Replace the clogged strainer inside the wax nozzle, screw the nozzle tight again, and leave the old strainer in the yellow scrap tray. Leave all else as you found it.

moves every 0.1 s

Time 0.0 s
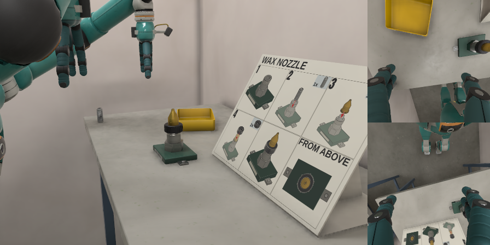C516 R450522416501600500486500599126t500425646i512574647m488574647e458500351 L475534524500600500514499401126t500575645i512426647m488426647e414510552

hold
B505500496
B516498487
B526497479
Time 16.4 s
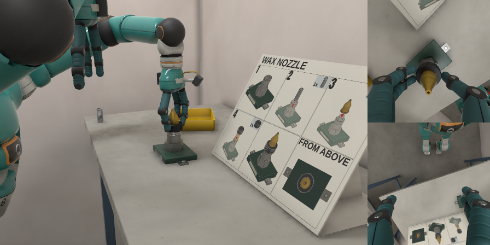C516 R459522412501600500492500600126t500425646i512574647m488574647e464500346 L496563476500600500449500414048t500533645i512468646m488468647e446505531

L500500500500556500500i500499500
L500500501500556500500t500501500e502505501
L500500501500556501500
L500500500500556501500
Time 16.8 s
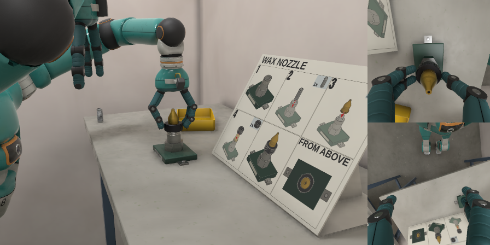C516 R459521412501600500492500600126t500425646i512574647m488574647e464500346 L496563477500600500402500483049t500534645i512467646m488467647e447507532

L500500500500556500500e501506502
L500500500500557500500
L500500500500557500500
L500501501500556500500e502506501
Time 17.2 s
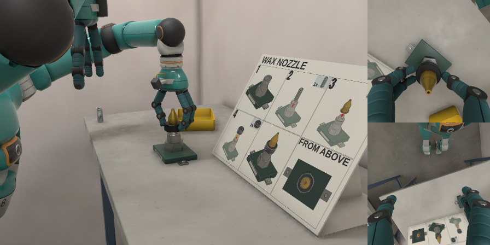C516 R459522411501600500492500600126t500425646i512574647m488574647e464500346 L496564477500600500423500564049t500534645i512467646m488467647e448511533

L500500501500556500500
L500500500500556501500e502505500
L501500500500556501500
L501500499499556500500
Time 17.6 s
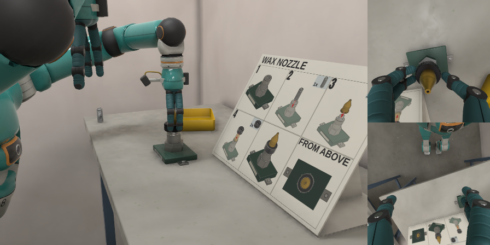C516 R459521411501600500492500600126t500425646i512574647m488574647e464500346 L497563477500600500497500600049t500534645i512467646m488467647e448513533

L500501500500556500500e502505500
L500500500500556500500
L501499499500556500500e501503500
L501500499500556500500
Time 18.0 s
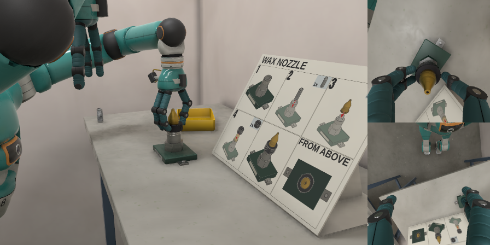C516 R459522412501600500492500600126t500425646i512574647m488574647e464500346 L497563477500600500574500567049t500534645i512467646m488467647e449515533

L500500499500556500500
L500501500500552500500e501503500
L500500500500532500500
L500500500500511500500
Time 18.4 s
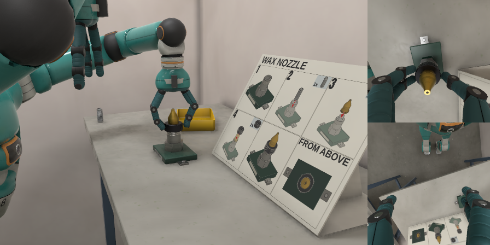C516 R459522411501600500492500600126t500425646i512574647m488574647e464500346 L497564477500600500599500513049t500534645i512467646m488467647e450517533

L500500500
hold
Lt500496500i500504500m500504500
L500500500500498500500t500495500i500505500m500505500
L500500500500495500500t500495500m500505500
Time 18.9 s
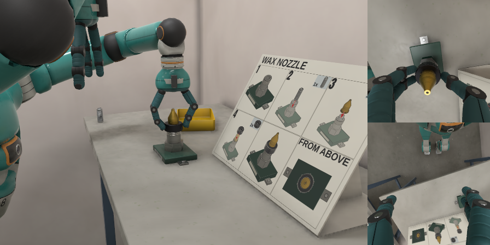C516 R459522411501600500492500600126t500425646i512574647m488574647e464500346 L497564477500600500599500514045t500532646i512469647m488469647e450517533

L500499500500486500500t500498500i500499500m500499500
L500499500500475500500t500490497i500507498m500508498
L500500500500461500500t500480493i500515496m500516496
L500500501500449500500t500472489i500522493m500522493
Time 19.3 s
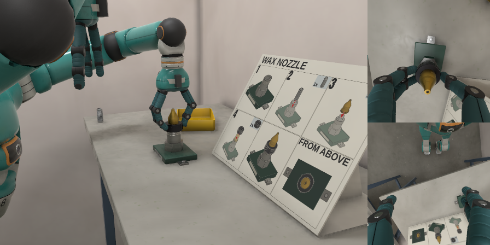C516 R459522411501600500492500600126t500425646i512574647m488574647e464500346 L497564477500600500587500550041t500529645i512471646m488471646e450516533

L499499501500445500500m500521494e498494500
L499499500501444500500t500473490i500522494m500522494
L499499500501444500500e497492500
L499499500500444500500
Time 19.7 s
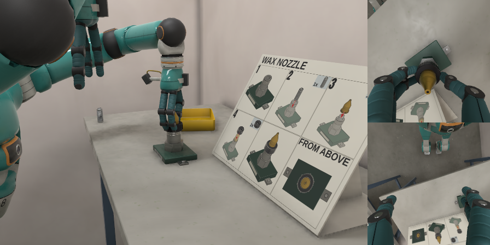C516 R459521411501600500492500600126t500425646i512574647m488574647e464500346 L497563477500600500520500598039t500528645i512471646m488472646e449514533

L499499500500444500500
L500499500500444500500e498493499
L500500499501443500500
L500500499501443500500t500474491i500521494m500520494
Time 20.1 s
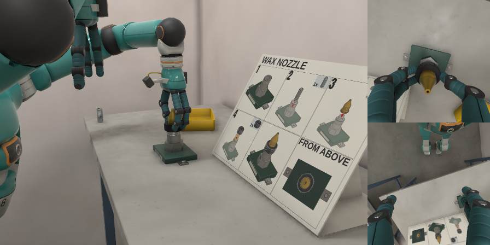C516 R459521412501600500492500600126t500425646i512574647m488574647e464500346 L496563477500600500439500579039t500528645i512472646m488472646e448511533

L500500500500444500500e497492499
L500500500500444500500
L500499499501444500500
L500500499501444500500e498492498
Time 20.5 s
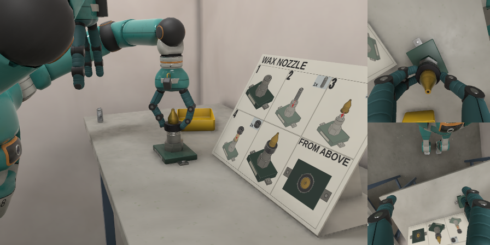C516 R459522411501600500492500600126t500425646i512574647m488574647e464500346 L496563477500600500400500506039t500529645i512472646m488472646e447508532

L501500500500444500500t500475491i500519495
L501500500500443500500
L501500500500443500500e498492497
L501500500500444500500
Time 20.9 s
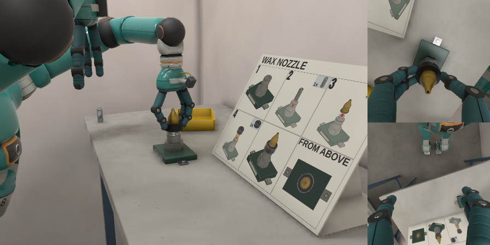C516 R459522411501600500492500600126t500425646i512574647m488574647e464500346 L496563476500600500431500428039t500529645i512472646m488472646e446505531

L501499500501444500500
L501500500501444500500
L501500501500444499500e497491497
L501500501500448499500
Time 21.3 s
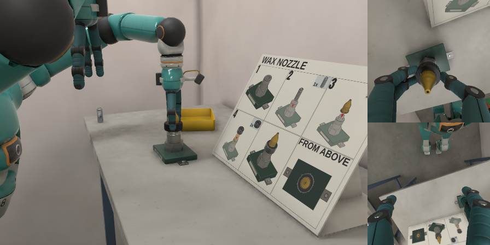C516 R459522411501600500492500600126t500425646i512574647m488574647e464500346 L496563476500600500509500400039t500529645i512472646m488472646e445502530

L501500501500467500500
hold
L501500501500498500500
hold
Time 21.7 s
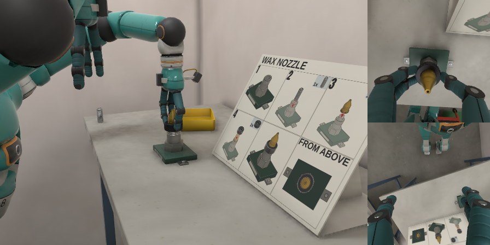C516 R459521411501600500492500600126t500425646i512574647m488574647e464500346 L496563476500600500538500407039t500529645i512472646m488472646e445501530

hold
L500500501500503500500t500481494i500514496m500514496
L500500501500506500500t500493498i500505499m500505499
L500500501500515500500t500501500i500499500m500499500
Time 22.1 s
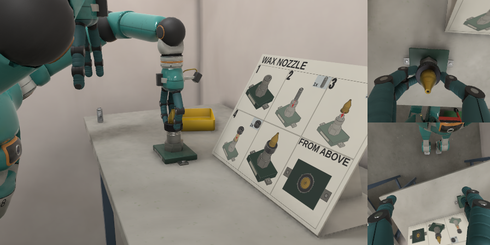C516 R459522411501600500492500600126t500425646i512574647m488574647e464500346 L496563476500600500534500406040t500529645i512472646m488472646e445501530

L500500501500526500500t500502500i500498500m500498500
L500500500500540500500t500503500i500497500m500497500e501503501
L500500500500551500500
L500500500500555500500m500498500
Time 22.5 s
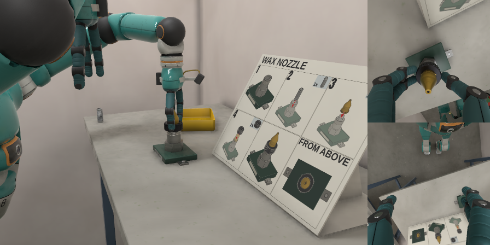C516 R459521412501600500492500600126t500425646i512574647m488574647e464500346 L497563476500600500478500402047t500533645i512469646m488469646e446503531

L499501501500556500500i500499500e502506502
L499500500500556500500i500499500
L500500500500556500500m500499500
L500500501500556501500t500501500
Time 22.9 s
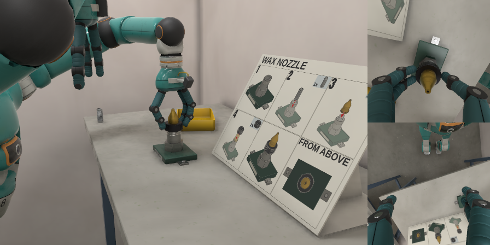C516 R459522411501600500492500600126t500425646i512574647m488574647e464500346 L496563476501600500412500453048t500533645i512468646m488468646e446506532

L500500501500556501500e502504500
L500500500500556500500
L500500500500556500500
L500500501500556500500
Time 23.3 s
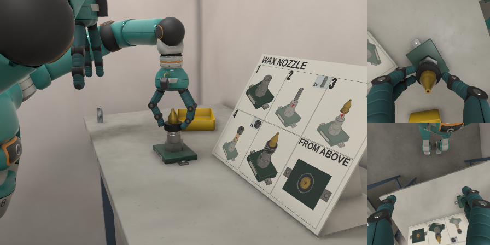C516 R459522411501600500492500600126t500425646i512574647m488574647e464500346 L496563477500600500407500535049t500534645i512468646m488468646e447509532

L501500500500556501500e502505500
L501500500500556501500
L500500500500556500500
L500501500499556500500e501506502
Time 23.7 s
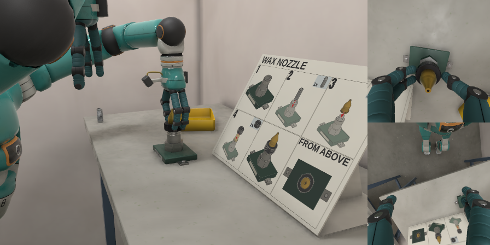C516 R459522411501600500492500600126t500425646i512574647m488574647e464500346 L496563477500600500466500594049t500534645i512468646m488468646e448512533

L500500500500557500500
L501500500500557500500
L501500500500556500500e502503499
L500500499500556500500
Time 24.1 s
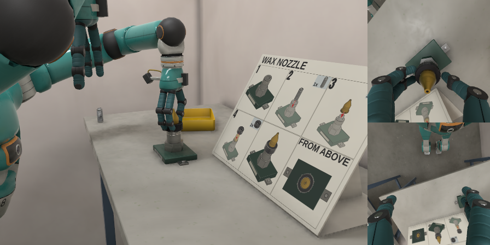C516 R459522412501600500492500600126t500425646i512574647m488574647e464500346 L497563477500600500549500587049t500534645i512468646m488468646e449515533

L500500499500556500500
L500501499500556501500e502504499
L500500500500552500500
L500499500500532500500
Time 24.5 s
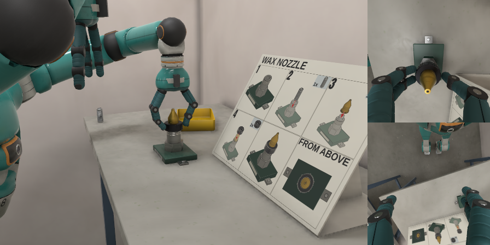C516 R459522411501600500492500600126t500425646i512574647m488574647e464500346 L497563477500600500597500522049t500534645i512468646m488468646e450516533

L500500500500511500500
hold
hold
L500500501500498500500t500497500i500504500m500504500
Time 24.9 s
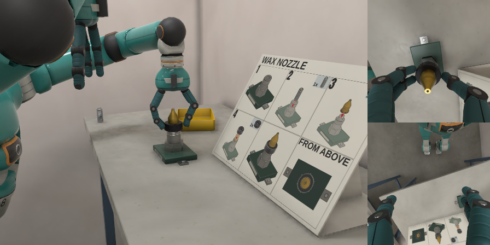C516 R459522411501600500492500600126t500425646i512574647m488574647e464500346 L497563477500600500599500513049t500534645i512468646m488468646e450517533

L500500501500494500500t500496500
L500500500500485500500i500504500m500505500
L500500500500475500500t500496500i500499500m500499500
L500500500500462500500i500503500m500503500
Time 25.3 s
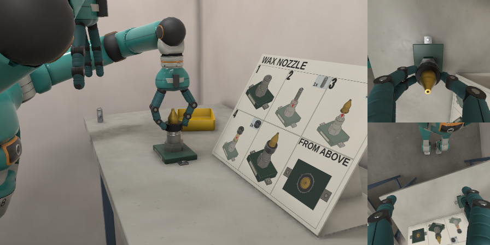C516 R459521412501600500492500600126t500425646i512574647m488574647e464500346 L497563477500600500594500534044t500531645i512470646m488470647e450517533

L500500500500450500500t500486497i500511498m500511498e498492499
L500500500500445500500t500476492i500520495m500520495
L500500501501444500500t500473490i500522494m500522494
L500500500500444500500t500472489i500523493m500523493
